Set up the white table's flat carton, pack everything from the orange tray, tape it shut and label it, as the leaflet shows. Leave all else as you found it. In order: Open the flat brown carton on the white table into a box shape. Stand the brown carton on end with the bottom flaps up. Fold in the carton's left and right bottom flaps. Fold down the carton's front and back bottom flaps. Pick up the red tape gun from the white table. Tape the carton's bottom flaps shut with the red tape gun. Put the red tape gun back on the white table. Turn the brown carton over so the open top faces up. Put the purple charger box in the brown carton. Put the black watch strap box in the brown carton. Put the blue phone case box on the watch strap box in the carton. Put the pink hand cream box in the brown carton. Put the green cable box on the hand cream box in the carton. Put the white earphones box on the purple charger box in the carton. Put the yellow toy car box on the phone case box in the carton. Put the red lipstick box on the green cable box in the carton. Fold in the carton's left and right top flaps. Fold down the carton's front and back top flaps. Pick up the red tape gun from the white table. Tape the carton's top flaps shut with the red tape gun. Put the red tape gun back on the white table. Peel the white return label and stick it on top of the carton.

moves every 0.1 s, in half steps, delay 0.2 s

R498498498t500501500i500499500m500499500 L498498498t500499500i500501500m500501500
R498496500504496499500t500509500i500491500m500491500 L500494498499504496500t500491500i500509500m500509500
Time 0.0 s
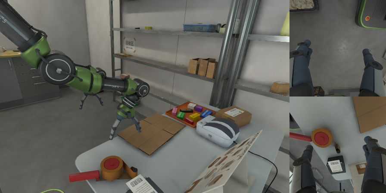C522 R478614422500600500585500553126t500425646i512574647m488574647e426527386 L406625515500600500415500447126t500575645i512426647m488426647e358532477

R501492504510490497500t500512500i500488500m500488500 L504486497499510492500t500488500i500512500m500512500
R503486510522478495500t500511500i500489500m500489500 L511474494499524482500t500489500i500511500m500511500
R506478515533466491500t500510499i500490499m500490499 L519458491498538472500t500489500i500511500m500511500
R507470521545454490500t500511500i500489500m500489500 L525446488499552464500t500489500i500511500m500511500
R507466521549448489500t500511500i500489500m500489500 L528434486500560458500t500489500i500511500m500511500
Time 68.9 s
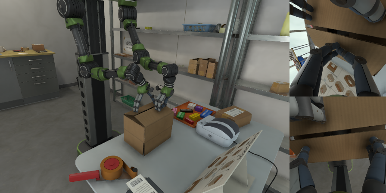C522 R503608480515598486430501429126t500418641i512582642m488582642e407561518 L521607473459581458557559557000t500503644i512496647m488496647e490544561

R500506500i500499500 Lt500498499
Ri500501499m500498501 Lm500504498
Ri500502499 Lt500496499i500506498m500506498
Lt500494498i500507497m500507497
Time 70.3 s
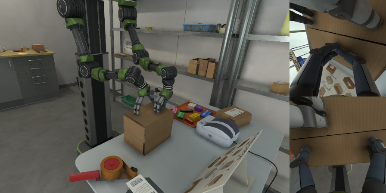C522 R503610479515598485430500428126t500418641i512581642m488582642e408561517 L521608473459581458557559557000t500502643i512496646m488496646e489545561

R498498502t500492494i500507495m500504497 L498500502t500499500i500504499m500504499
R496490503t500482487i500515490m500514491 L500492500t500506501i500497500m500497500
R495476505t500481486m500517489 L502478498t500516502i500487500m500487500
R489456510t500484487m500515489 L505456495t500521502i500482500m500483500
R485434510t500492493i500505497m500509493 L511434494t500522502i500484500m500484500
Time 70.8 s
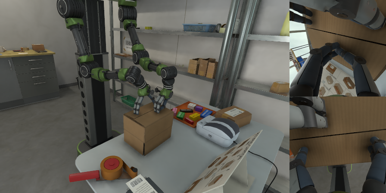C522 R503609479515598485430499428126t500407634i512590637m488589637e407561518 L521608473459581458557559557000t500503643i512495647m488495647e489544561

R483416508t500494495i500503498m500501499 L520414501t500519502
R480406505m500501500 L528406510t500513502i500497500m500497500
R480406503t500498498i500499500 L535404517t500518500i500491500m500491500
R482416501t500501501 L533416520t500517500i500487500m500487500
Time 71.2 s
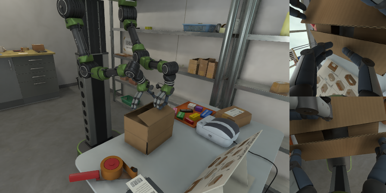C522 R501601480515598485431500428126t500401630i512597632m488596632e407561518 L522600472459581458557559557026t500522644i512479646m488479647e490544560

R486444500t500502501m500499500 L522442515t500508500
Lt500499500
Lt500496500
hold
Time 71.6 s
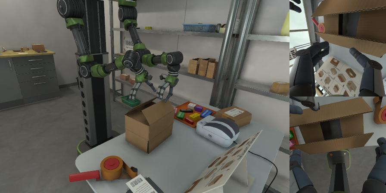C522 R499587480515598485431500428126t500402630i512595633m488597632e407561517 L527586475459581458557559557056t500540645i512467647m488467647e493542560

hold
R494496499492492497500t500502501i500498501m500498501 L500496514498500498500
R490494497481484495500t500510507i500489507m500490507 L502492532495500497500
R481492495465470493500t500512509i500488509m500488509 L505488564489500495500
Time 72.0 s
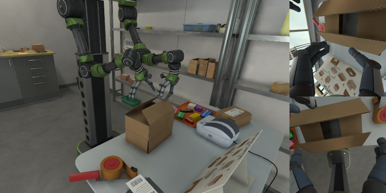C522 R498586480515598485431500428126t500404631i512595633m488595633e407561517 L528585475459581458557559557054t500536645i512465647m488465647e493542560

R473490492452460491500t500512509i500489508m500489508 L507482594485500492500
R468490490444452488500t500512508i500488508m500486508 L507478620480500491500
R466488489440448488500t500513506i500486506m500485506 L507474636478500489500
R466488487438446489500t500514504i500486504m500486504 L502470643478500487500
